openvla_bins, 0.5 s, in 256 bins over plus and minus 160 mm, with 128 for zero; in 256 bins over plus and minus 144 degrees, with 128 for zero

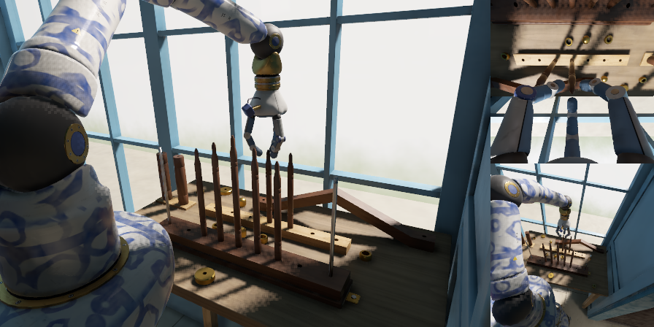R 57 -33 820, 4 94 34, -48 -28 83, 28, tips 0 -22 146, 19 11 147, -19 11 147. Base. Camera 473, -4 -94 -34

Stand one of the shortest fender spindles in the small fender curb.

130 159 139 128 128 128 50 128 128 128 128 128 128 128 128 128 128 128 128
